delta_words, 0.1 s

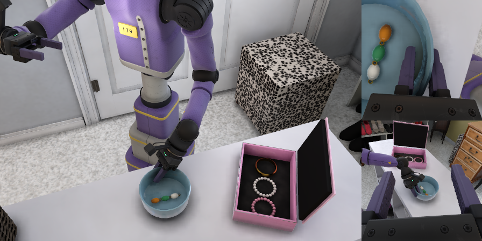R -320 466 662, 96 7 -27, -24 -27 -93, 68. L -82 859 565, -54 75 -38, -47 10 88, 15. Camera 904, -1 73 68, 100 1 0

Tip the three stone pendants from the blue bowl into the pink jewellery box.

R right 1 near 1 tipaway 0 L right 1 up 9 near 1 tipaway 0 close 15
